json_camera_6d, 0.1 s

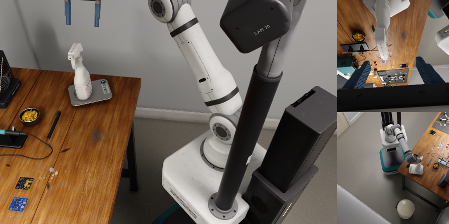R -290 -303 1064, -7 97 22, 100 9 -4, 85. Camera 1736, 3 -69 -73
{"arm": {"position": [-0.290, -0.303, 1.064], "rotation": [0.058, -0.220, 0.974, 0.996, 0.086, -0.039], "gripper": 0.085}}

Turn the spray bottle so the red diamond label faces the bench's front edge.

{"arm": {"position": [-0.273, -0.310, 1.053], "rotation": [0.057, -0.218, 0.974, 0.996, 0.083, -0.040], "gripper": 0.085}}
